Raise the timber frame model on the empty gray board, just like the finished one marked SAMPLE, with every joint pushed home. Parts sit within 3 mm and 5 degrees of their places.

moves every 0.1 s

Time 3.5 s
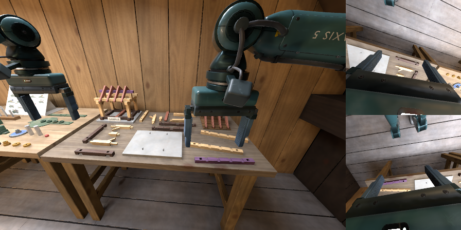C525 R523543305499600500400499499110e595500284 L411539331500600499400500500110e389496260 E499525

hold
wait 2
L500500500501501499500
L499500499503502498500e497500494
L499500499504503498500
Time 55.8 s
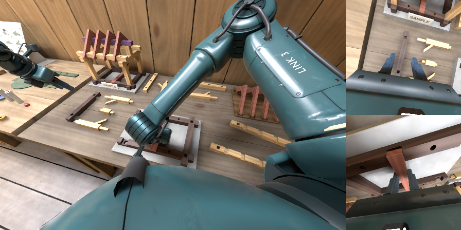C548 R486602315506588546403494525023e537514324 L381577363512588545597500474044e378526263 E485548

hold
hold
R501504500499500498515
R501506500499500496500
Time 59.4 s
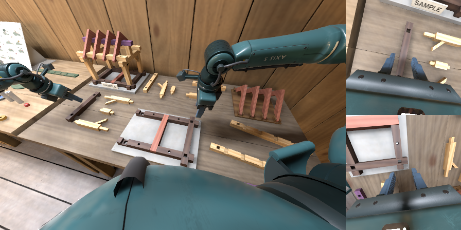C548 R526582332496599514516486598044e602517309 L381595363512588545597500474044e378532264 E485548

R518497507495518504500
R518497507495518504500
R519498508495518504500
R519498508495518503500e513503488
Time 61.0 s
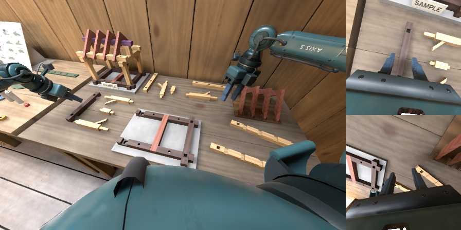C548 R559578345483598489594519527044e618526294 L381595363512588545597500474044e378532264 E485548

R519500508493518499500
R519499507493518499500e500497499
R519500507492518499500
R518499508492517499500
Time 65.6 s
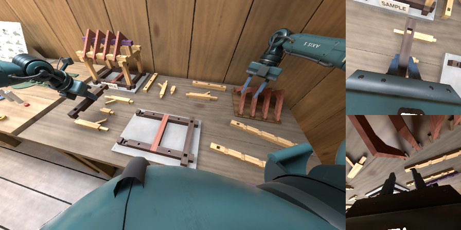C548 R586582356474591469577500436044e614526299 L409586356509588546597504474023e378522261 E485548

L547495476500500501500
L547498476500500501500
L548500477500500501500
L548503476500500502500
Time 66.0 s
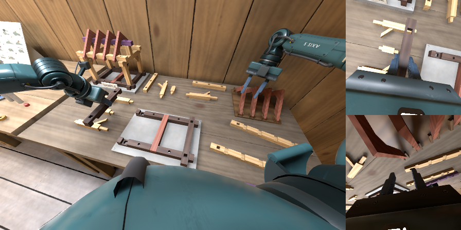C548 R586582356474591469577500436044e614526299 L432585344507588547596506474023e380518263 E485548

L547504476e515489516
L547507476500500501500
L545510477500500501500
L538513481
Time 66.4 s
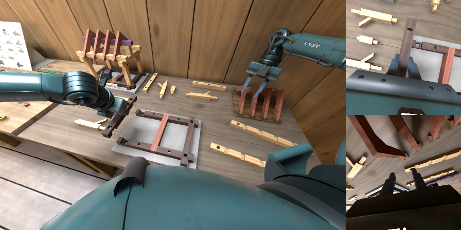C548 R586582356474591469577500436044e614526299 L452588333505588547596509474023e387514271 E485548

L530514485500500501500
L519513490
L510510495
L503506498
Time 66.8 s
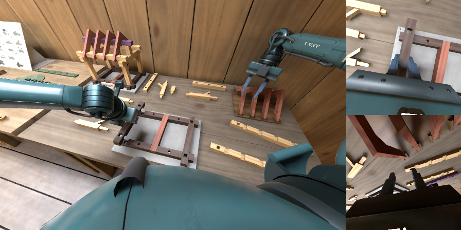C548 R586582356474591469577500436044e614526299 L459593330504588547596510474023e392516277 E485548

hold
hold
hold
L501502501499500500500
L501504501
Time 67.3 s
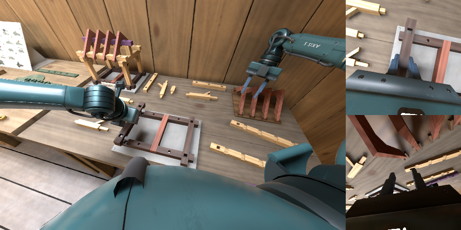C548 R586582356474591469577500436044e614526299 L459594330504588547596509474023e392517278 E485548

L501506500
L500506500
L500508500
L500510500
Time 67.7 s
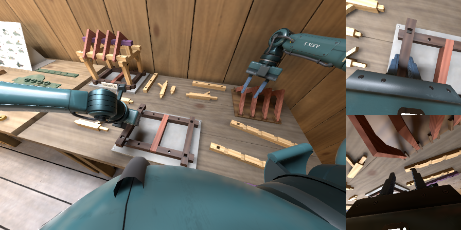C548 R586582356474591469577500436044e614526299 L459597330504588547596509474023e393519278 E485548

L500507500
Le500498500
hold
hold
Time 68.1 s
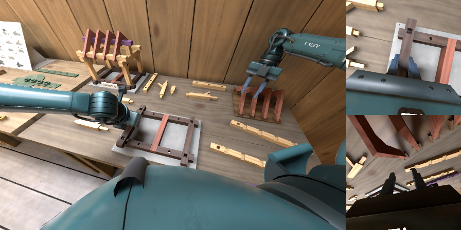C548 R586582356474591469577500436044e614526299 L459598330504588547596509474023e393519279 E485548

L500504500
L500508500500500499500
L501506500
L502502500
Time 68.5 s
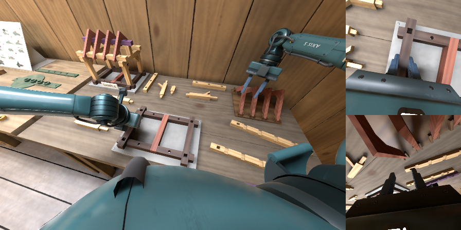C548 R586582356474591469577500436044e614526299 L459601330505588547596508474023e393521279 E485548

L503501499
L503501499
hold
L503501499500501499500
L502503499499501497500
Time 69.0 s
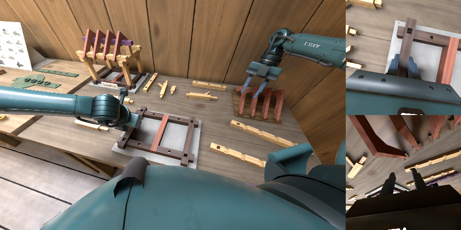C548 R586582356474591469577500436044e614526299 L460601330505588547596509474023e393521280 E485548

L501504499498501494500
L501503499
hold
L501500499500500500500
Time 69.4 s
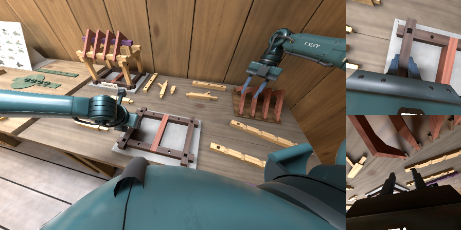C548 R586582356474591469577500436044e614526299 L460602330509589545597503474023e391523278 E485548

hold
hold
L501503500499500497515
L500506500499500496500
L499504500499500497500
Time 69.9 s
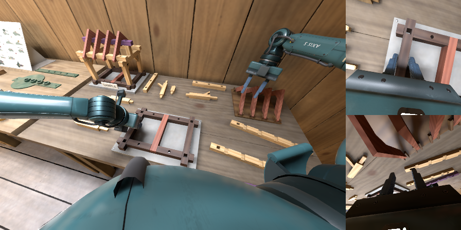C548 R586582356474591469577500436044e614526299 L460603330512589545597500474036e390524278 E485548

hold
hold
L500500500
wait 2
L499496497
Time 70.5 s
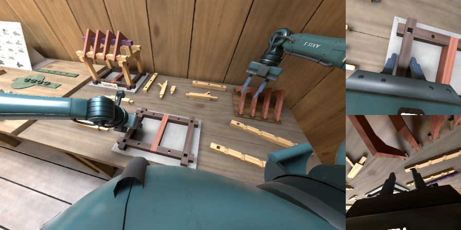C548 R586582356474591469577500436044e614526299 L460603330513589544597499474038e390524277 E485548

L498489494
R500500500 L497480490e496484491
L495474487499497501500
L491476489498491501500
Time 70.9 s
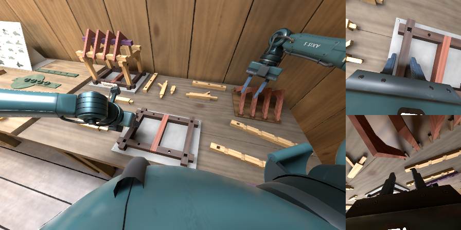C548 R586582356474591469577500436044e614526299 L458596325512589544597499476038e388519274 E485548

L488484493496485501506
L483490496496482502500
L480493499497481503500
L479496500497481503500
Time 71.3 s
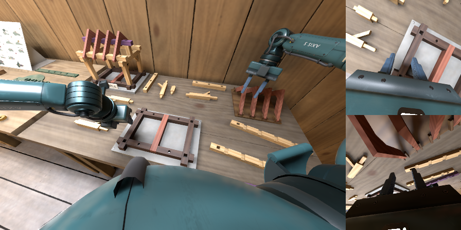C548 R586582356474591469577500436044e614526299 L451590324499591541600501501044e387515272 E485548

L479497502498481503500
L478499502499481503500e502494500
L478500502500482504500
L478500503500482504500
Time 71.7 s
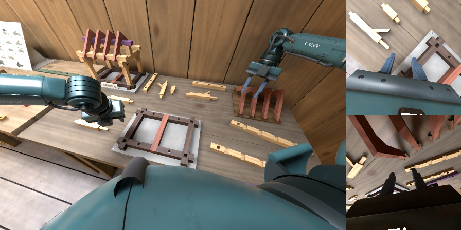C548 R586582356474591469577500436044e614526299 L443590324485592537597505525044e388513272 E485548

L478501504501481504500
L478502503502481504500
L479502503503482504500
L480503503503482504500
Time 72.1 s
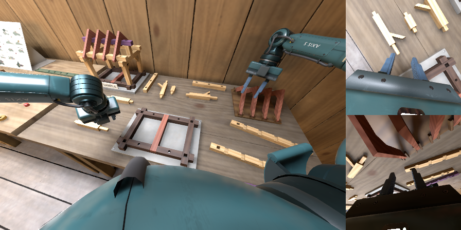C548 R586582356474591469577500436044e614526299 L432590326468589532583510554044e389514273 E485548

L479503504504482505500
L479503504505483505500e505499505
L479503504505483505500
L480504504506483505500
